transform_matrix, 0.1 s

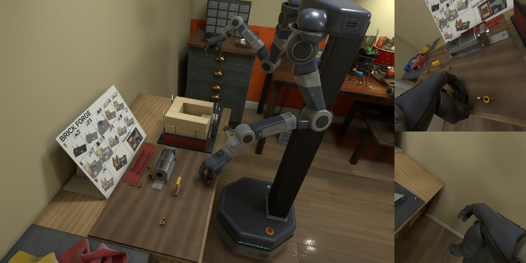R 460 -383 264, 0 0 -100, 100 0 0, 64, tips 15 7 125, 24 86 125, 6 86 125, -10 40 66, -21 39 59. L 318 382 26, 0 0 -100, -85 -53 0, 45, tips 15 -17 125, 24 -77 125, 6 -77 125, -10 -40 66, -22 -39 60. Base. Camera 277 1178 832, 12 -80 -59, -98 -20 8
right matrix: 0.003 1.000 0.004 0.460 1.000 -0.003 -0.005 -0.383 -0.005 0.004 -1.000 0.264; gripper: 0.064; thumb: 0.015 0.007 0.125; index: 0.024 0.086 0.125; middle: 0.006 0.086 0.125; ring: -0.010 0.040 0.066; little: -0.021 0.039 0.059
left matrix: 0.526 -0.850 0.000 0.318 -0.850 -0.526 0.002 0.382 -0.002 -0.002 -1.000 0.026; gripper: 0.045; thumb: 0.015 -0.017 0.125; index: 0.024 -0.077 0.125; middle: 0.006 -0.077 0.125; ring: -0.010 -0.040 0.066; little: -0.022 -0.039 0.060
base: 0.000 0.000 0.000

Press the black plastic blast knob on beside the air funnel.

right matrix: 0.003 1.000 0.004 0.460 1.000 -0.003 -0.004 -0.383 -0.004 0.004 -1.000 0.264; thumb: 0.015 0.007 0.124; ring: -0.010 0.040 0.065
left matrix: 0.526 -0.850 0.001 0.318 -0.850 -0.526 0.002 0.383 -0.001 -0.002 -1.000 0.026; gripper: 0.036; thumb: 0.015 -0.023 0.125; index: 0.024 -0.073 0.125; middle: 0.006 -0.072 0.125; little: -0.021 -0.039 0.060
